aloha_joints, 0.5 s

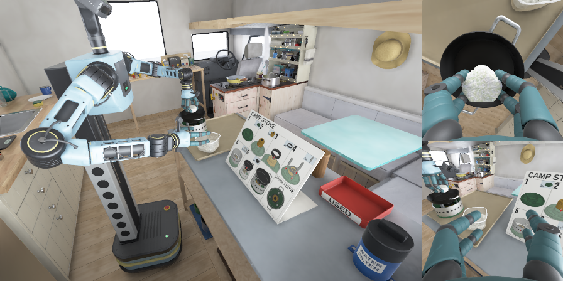R joints -52 56 19 128 134 -23 0, 401 -229 220, 68 68 -26, 71 -71 0, 74, tips 18 -27 131, 19 63 131, -19 63 131, -19 -27 131. L joints 54 56 -66 117 70 -92 100, 411 207 168, 0 -1 -100, -73 -68 0, 40, tips 19 10 131, 19 -46 131, -19 -45 131, -19 10 131. Torso joints 812. Base. Camera 348 -1009 637, 13 85 -51, 98 -19 -6
[0.941, 0.974, -1.159, 2.039, 1.214, -1.600, 1.739, 0.36, 0.019, 0.010, 0.131, 0.019, -0.046, 0.131, -0.019, -0.045, 0.131, -0.019, 0.010, 0.131, -0.905, 0.975, 0.334, 2.229, 2.340, -0.394, -0.004, 0.66, 0.018, -0.027, 0.131, 0.019, 0.063, 0.131, -0.019, 0.063, 0.131, -0.019, -0.027, 0.131, 0.812, 0.000, 0.000, 0.000]

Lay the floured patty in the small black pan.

[0.931, 0.980, -1.164, 2.035, 1.206, -1.590, 1.729, 0.33, 0.019, 0.010, 0.131, 0.019, -0.044, 0.131, -0.019, -0.044, 0.131, -0.019, 0.009, 0.131, -0.906, 0.975, 0.334, 2.230, 2.340, -0.393, -0.004, 0.66, 0.018, -0.027, 0.131, 0.019, 0.063, 0.131, -0.019, 0.063, 0.131, -0.019, -0.026, 0.131, 0.812, 0.000, 0.000, 0.000]
